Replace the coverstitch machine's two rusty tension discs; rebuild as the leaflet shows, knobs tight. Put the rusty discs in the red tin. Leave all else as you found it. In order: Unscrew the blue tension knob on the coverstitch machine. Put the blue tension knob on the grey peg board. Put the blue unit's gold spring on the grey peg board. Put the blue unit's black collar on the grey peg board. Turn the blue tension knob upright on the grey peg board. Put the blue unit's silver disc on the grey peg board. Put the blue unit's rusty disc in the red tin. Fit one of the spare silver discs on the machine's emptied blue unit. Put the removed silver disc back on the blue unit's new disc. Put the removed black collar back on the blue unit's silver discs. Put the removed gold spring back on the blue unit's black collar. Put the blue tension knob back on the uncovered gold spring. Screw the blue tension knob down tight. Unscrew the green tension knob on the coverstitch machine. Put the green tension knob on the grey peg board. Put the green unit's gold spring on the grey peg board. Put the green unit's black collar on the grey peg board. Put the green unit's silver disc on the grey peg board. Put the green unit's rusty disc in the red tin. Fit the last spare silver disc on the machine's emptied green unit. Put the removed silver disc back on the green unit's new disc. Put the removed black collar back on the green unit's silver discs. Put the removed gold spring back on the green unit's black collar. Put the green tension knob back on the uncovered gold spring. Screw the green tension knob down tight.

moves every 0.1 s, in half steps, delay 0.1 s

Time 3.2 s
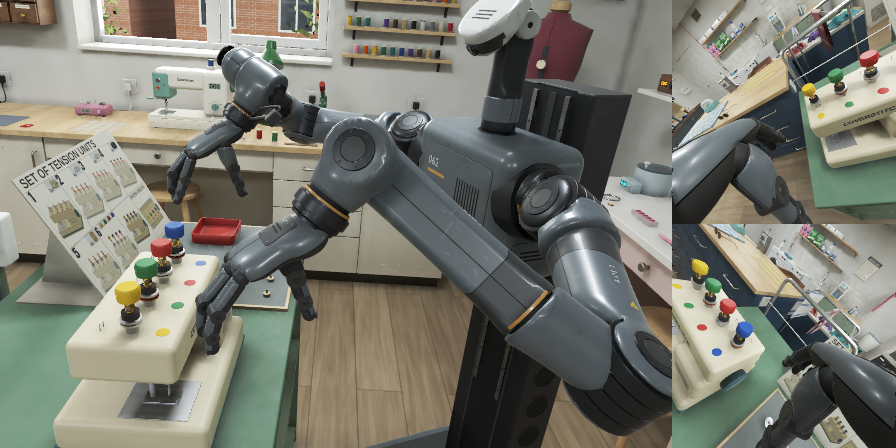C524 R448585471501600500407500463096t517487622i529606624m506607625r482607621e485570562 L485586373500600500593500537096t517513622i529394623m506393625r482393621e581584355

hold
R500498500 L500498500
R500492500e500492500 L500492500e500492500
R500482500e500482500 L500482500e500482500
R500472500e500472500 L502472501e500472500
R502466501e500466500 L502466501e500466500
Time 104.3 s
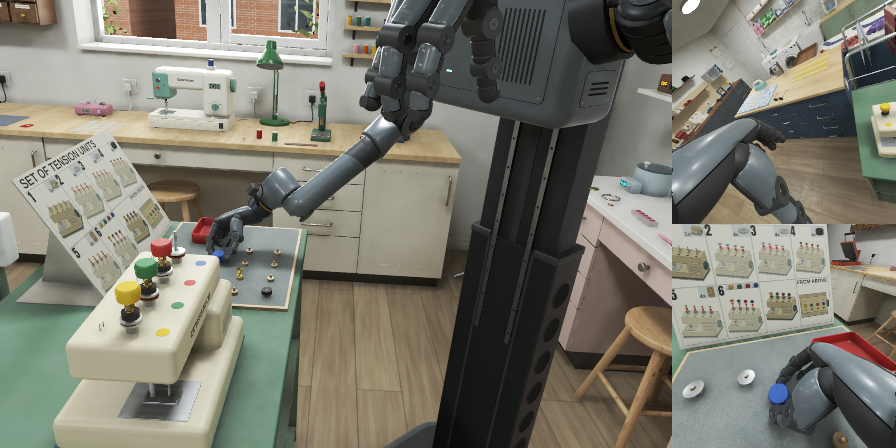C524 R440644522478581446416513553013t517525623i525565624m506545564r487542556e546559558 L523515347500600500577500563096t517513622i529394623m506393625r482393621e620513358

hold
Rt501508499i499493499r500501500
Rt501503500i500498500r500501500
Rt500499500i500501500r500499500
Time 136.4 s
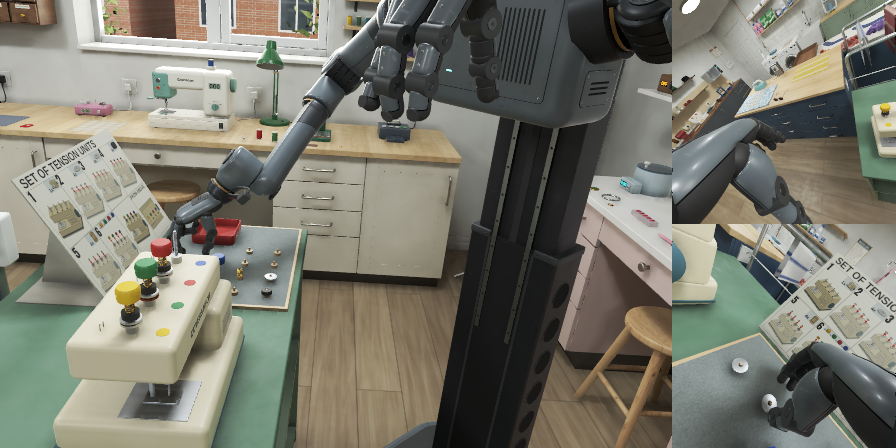C524 R429634509497600499404497471034t517521624i526572624m506572625r487540567e508538568 L523515347500600500577500563096t517513622i529394623m506393625r482393621e620513358

hold
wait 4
R499510502e496502495
R497522500
R498534499
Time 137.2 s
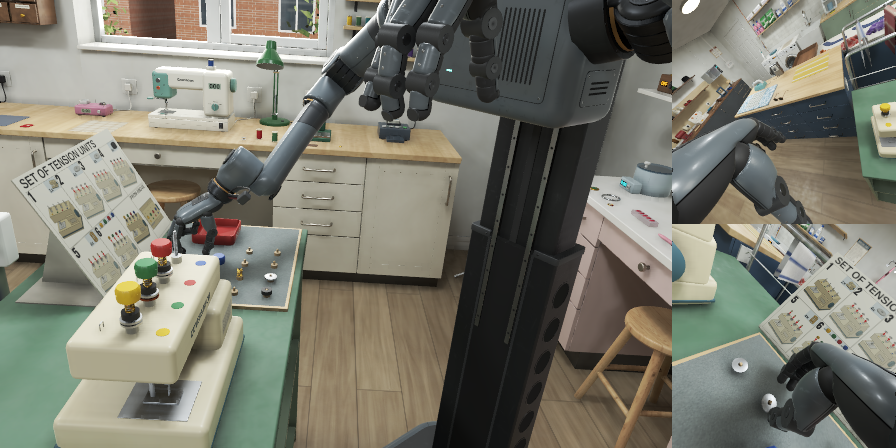C524 R429636509497600499404497471034t517521624i526572624m506572625r487540567e508539567 L523515347500600500577500563096t517513622i529394623m506393625r482393621e620513358

R500538497
R501532498
R500522500
R499512502
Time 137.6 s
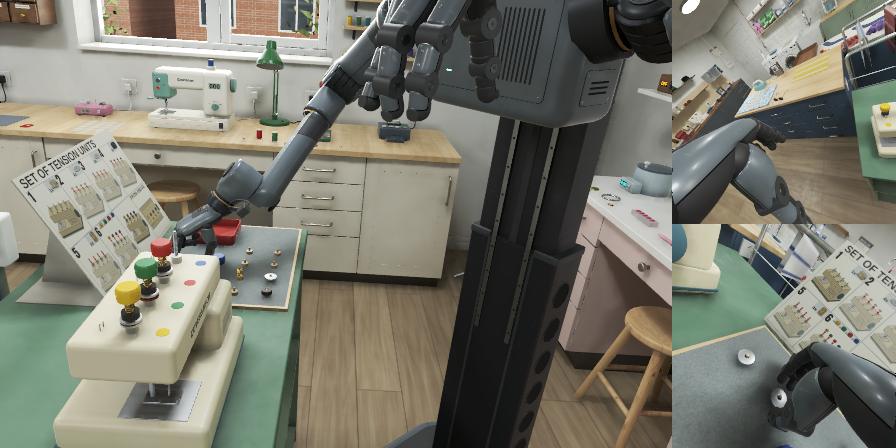C524 R429643509497600499404497471034t517521624i526572624m506572625r487540567e509544563 L523515347500600500577500563096t517513622i529394623m506393625r482393621e620513358

hold
hold
Rt500503500i500498500m500497500
Rt500505500i500496500m500494500
L500500500
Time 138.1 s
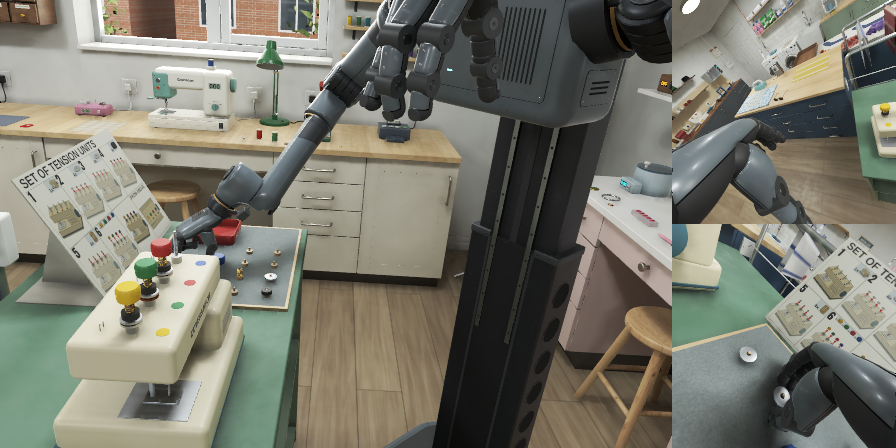C524 R428644508497600499404497471033t517521624i526571624m506570625r487540567e509545563 L523515347500600500577500563096t517513622i529394623m506393625r482393621e620513358

Rt500506500i500496500m500494500
Rt500505500i500496500m500494500
Rt500505500i500496501m500494500
R500502500t500506499i500496500m500499499
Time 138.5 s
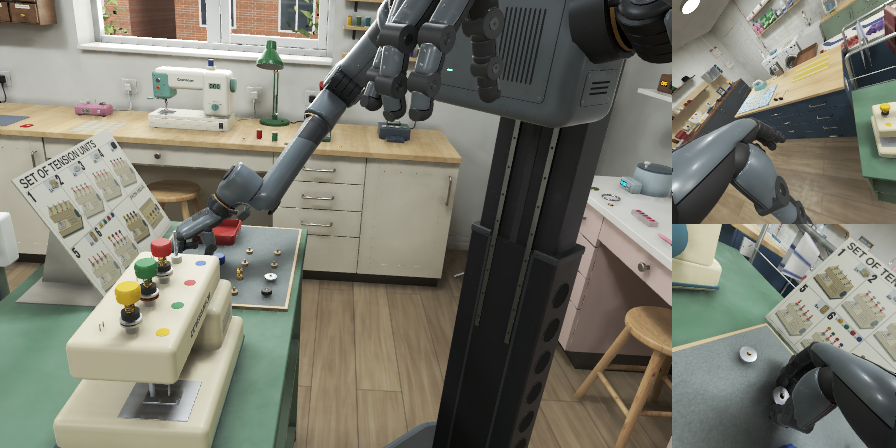C524 R429644509497600499404497471022t517526624i525566625m506563625r487540567e509545563 L523515347500600500578500563096t517513622i529394623m506393625r482393621e620513358

Rt500501499i499495500m500500499
Rt501505499i500498499m500496499
Rt501509498i500496499m500493498r500500498
Rr500500497
